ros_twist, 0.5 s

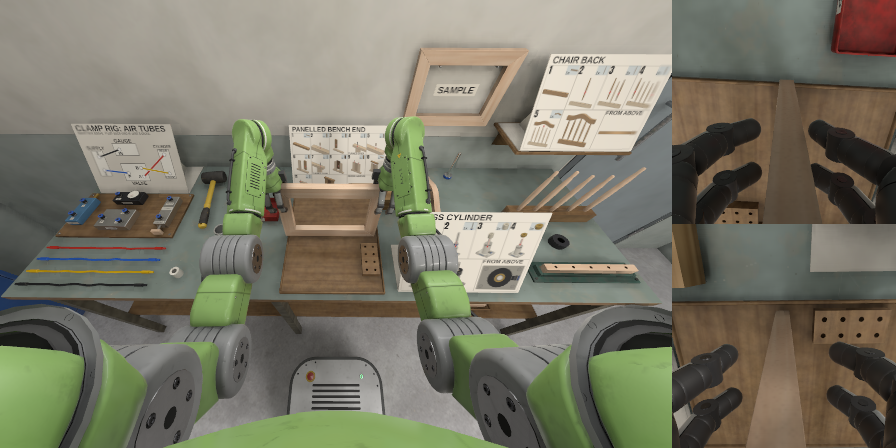R 614 -151 212, 0 7 -100, -100 -1 0, 65, tips 19 -41 147, 18 41 147, -18 41 147, -18 -41 147. L 610 189 207, 0 -9 -100, 100 2 0, 34, tips 19 25 147, 18 -25 146, -18 -25 146, -18 25 146. Base. Head 0 54. Camera 108 0 784, 58 0 -81, 0 -100 0

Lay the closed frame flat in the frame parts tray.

right_twist: {linear: {x: 0.003, y: 0.000, z: 0.004}, angular: {x: -0.02, y: 0.00, z: 0.02}}
right_gripper: {position: 0.041}
right_thumb: {thumb_x: 0.000, thumb_y: 0.025, thumb_z: -0.001}
right_index: {index_x: 0.000, index_y: -0.027, index_z: 0.000}
right_middle: {middle_x: 0.000, middle_y: -0.026, middle_z: 0.000}
right_ring: {ring_x: 0.000, ring_y: 0.027, ring_z: 0.000}
left_twist: {linear: {x: 0.001, y: 0.000, z: 0.005}, angular: {x: 0.02, y: -0.02, z: 0.00}}
left_gripper: {position: 0.063}
left_thumb: {thumb_x: 0.000, thumb_y: 0.033, thumb_z: 0.000}
left_index: {index_x: 0.000, index_y: -0.033, index_z: 0.000}
left_middle: {middle_x: 0.000, middle_y: -0.032, middle_z: 0.000}
left_ring: {ring_x: 0.000, ring_y: 0.031, ring_z: 0.000}
cmd_vel: {linear: {x: 0.000, y: 0.000}, angular: {z: 0.000}}
head: {pan: 0.00, tilt: 0.00}
